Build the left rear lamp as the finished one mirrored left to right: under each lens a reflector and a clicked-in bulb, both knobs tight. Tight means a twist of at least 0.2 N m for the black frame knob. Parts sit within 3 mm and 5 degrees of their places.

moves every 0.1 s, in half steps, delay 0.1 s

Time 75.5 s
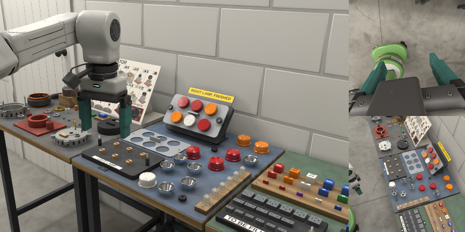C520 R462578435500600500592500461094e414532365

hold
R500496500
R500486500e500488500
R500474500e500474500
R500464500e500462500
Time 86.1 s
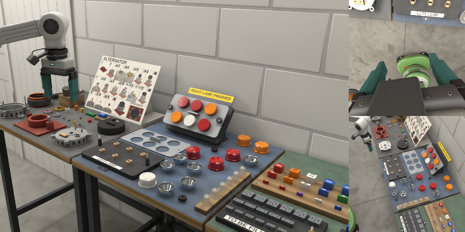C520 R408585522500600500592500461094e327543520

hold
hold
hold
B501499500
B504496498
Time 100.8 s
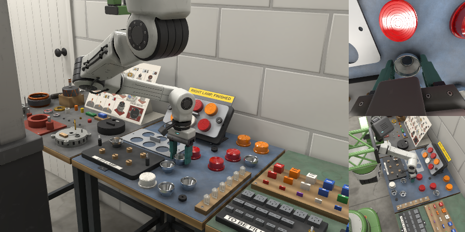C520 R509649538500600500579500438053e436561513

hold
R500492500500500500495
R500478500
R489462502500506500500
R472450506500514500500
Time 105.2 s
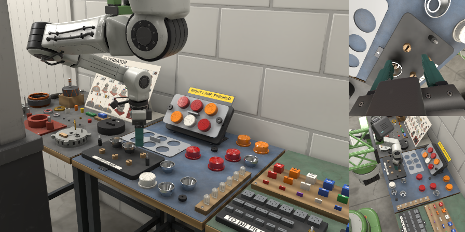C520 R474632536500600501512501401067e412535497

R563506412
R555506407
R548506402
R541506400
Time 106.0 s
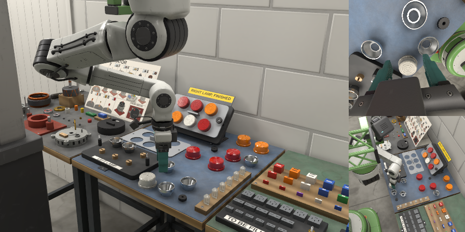C520 R494635495500600501512501401067e416551495

R514522454
R507516478
R503506492
hold
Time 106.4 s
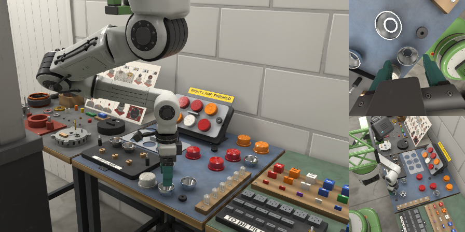C520 R497639487500600501512501401067e417557494

R500500500
hold
hold
R500510500
R500522500
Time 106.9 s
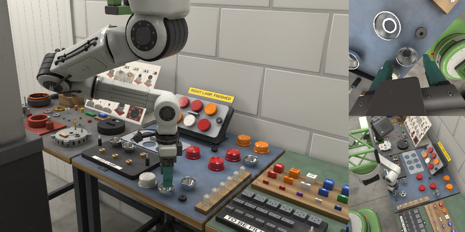C520 R497640487500600500512500401067e417557494

R500536500
R500542500
R501534498
R501522498
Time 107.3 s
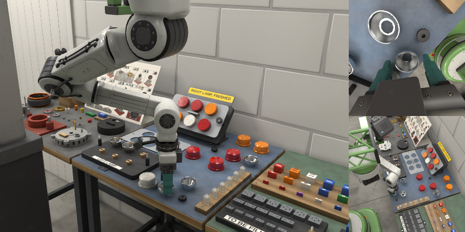C520 R497647487500600500512500401067e419560493

R500510500
hold
hold
R500500500500500500481
hold
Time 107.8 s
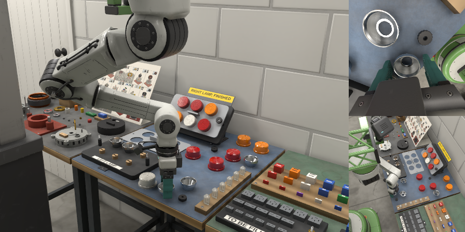C520 R497649487500600500512500401067e419561493

hold
hold
hold
hold
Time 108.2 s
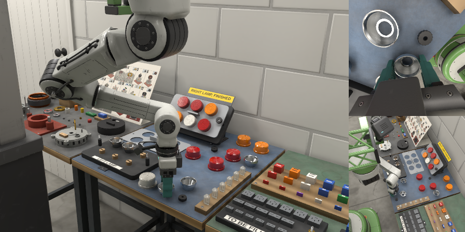C520 R497649487500600500512500401053e419561493

R500490500
R500474500500500500495e494490498
R499454512e491476506
R501434534e492460519
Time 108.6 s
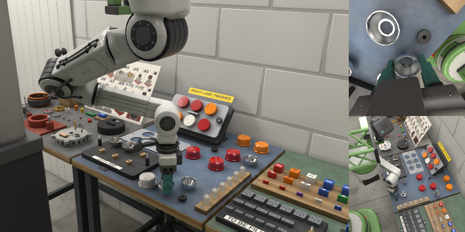C520 R497644487500600500512500401052e418559493

R501440563e497454529
R502466590e504460534
R501490607e511470534
R502498612e516476534
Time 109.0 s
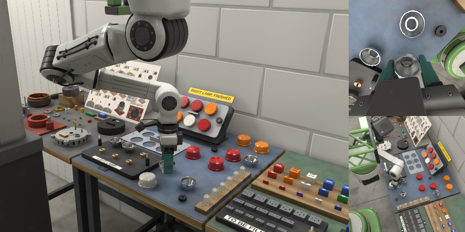C520 R497636505500600500512500401052e419550501

R496500610500500500500e514480529
R489500610
R470502603
R446502592
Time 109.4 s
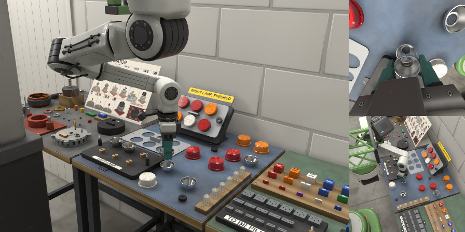C520 R494636528500600499512499401052e421546506

R426500568
R413500543
R422502523
R443504513
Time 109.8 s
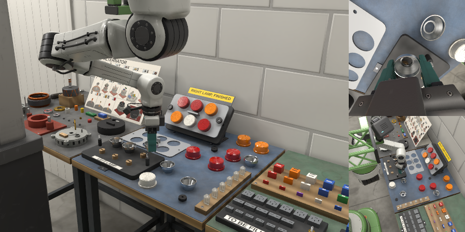C520 R478636539500600500512500401052e415542499

R469504506
hold
R497500501
hold
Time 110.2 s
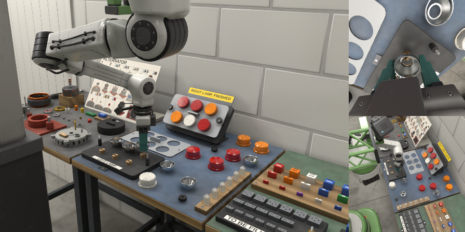C520 R474637540500600500512500401052e414541497

hold
R500516500
R500534500
R502538501e508518506
R500528500
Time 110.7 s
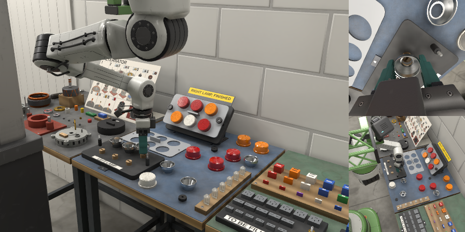C520 R474642540500600500512500401052e415544497

R500516500
hold
hold
R500500500500500500510
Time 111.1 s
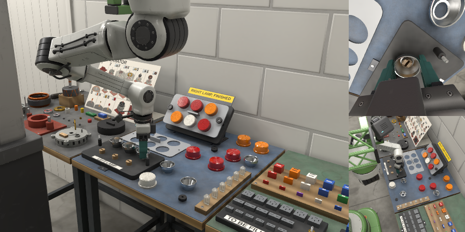C520 R474644540500600500512500401052e415545498

hold
hold
hold
R500498500
R500484500
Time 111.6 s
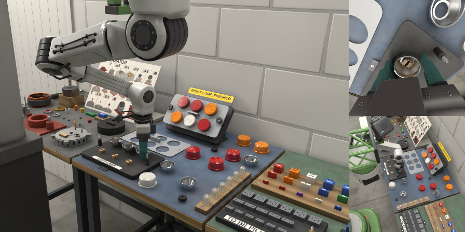C520 R474644540500600500512500401062e415545498

R502466497
R511442488
R522428474500500500505
R541444453
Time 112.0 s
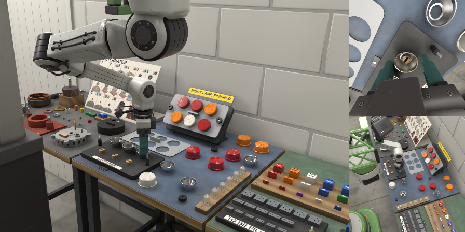C520 R475635539500600500512500401062e413539497

R559474433
R570502424
R571516422e524532526
R570520424
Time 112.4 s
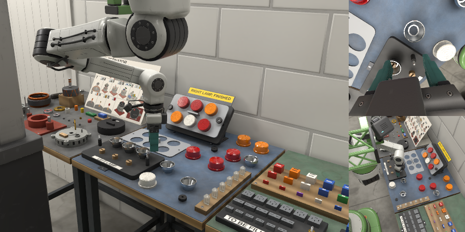C520 R488631525500600500512500401067e416542500

R568520423
R568520423
R568520423
R567518429
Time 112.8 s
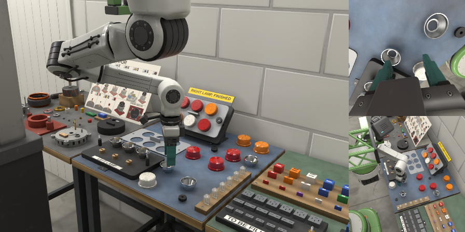C520 R503636508500600500512500401067e425554506

R558516435
R541512453
R526508472
R512504486
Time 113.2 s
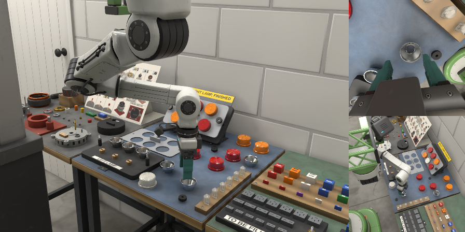C520 R513639496500600500512500401067e434564509

hold
R500498500
hold
R500500500
R500510500
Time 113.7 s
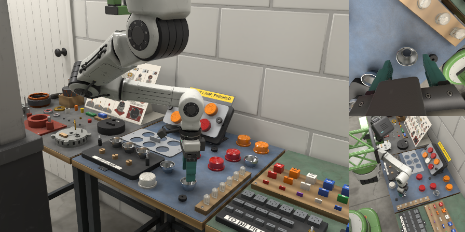C520 R514639495500600500512500401067e434564509

R500522500
R500536500
R500542500
R501534498
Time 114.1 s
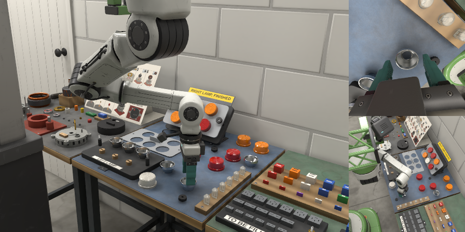C520 R514645495500600500512500401067e435567508

R500522500
R500510500
hold
hold
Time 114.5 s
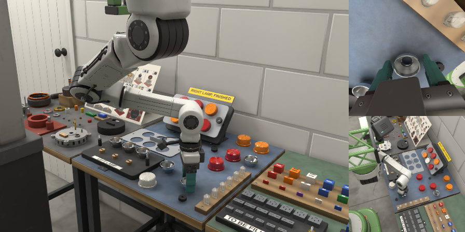C520 R514649495500600500512500401067e435568507

R500500500500500500481
hold
hold
hold
hold
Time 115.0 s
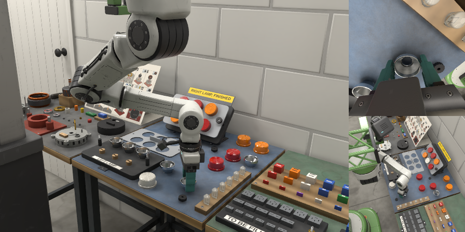C520 R514649495500600500512500401053e435568507

hold
R500490500
R500474500500500500495
R492452502
